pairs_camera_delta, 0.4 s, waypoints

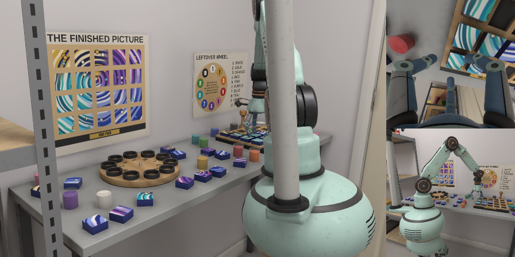R 265 18 1434, -2 97 25, 85 -11 51, 61, tips 0 -38 146, 34 20 146, -33 19 147. Base. Camera 1297, 2 -97 -25

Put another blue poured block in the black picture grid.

position x=-63 y=+18 z=-80 rotation rx=-0.1 ry=-3.4 rz=-0.9 grip=+1 thumb thumb_x=+0 thumb_y=+0 thumb_z=+0 index index_x=+0 index_y=+0 index_z=+1 middle middle_x=+0 middle_y=+0 middle_z=+0
